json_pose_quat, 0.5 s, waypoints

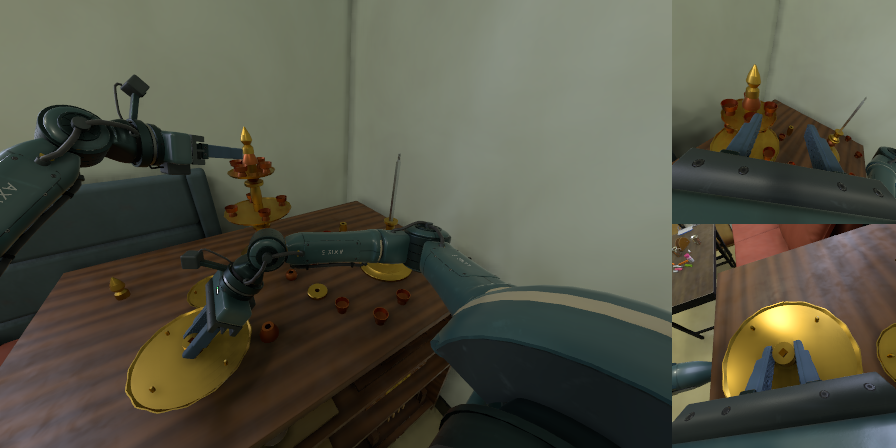R 447 -18 73, 13 71 -69, 98 -18 0, 28. L 616 -181 347, 31 -92 -24, -95 -32 2, 60. Base. Head -39 29. Camera 101 -57 439, 68 -55 -48, -63 -78 0
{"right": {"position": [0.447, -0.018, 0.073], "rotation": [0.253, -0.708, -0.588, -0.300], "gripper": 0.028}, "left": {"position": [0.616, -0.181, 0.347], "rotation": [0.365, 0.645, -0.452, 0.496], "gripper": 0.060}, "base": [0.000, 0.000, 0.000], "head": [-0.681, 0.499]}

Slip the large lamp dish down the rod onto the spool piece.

{"right": {"position": [0.413, -0.146, 0.205], "rotation": [0.216, -0.772, -0.497, -0.332], "gripper": 0.000}, "left": {"position": [0.616, -0.181, 0.348]}, "head": [-0.684, 0.499]}
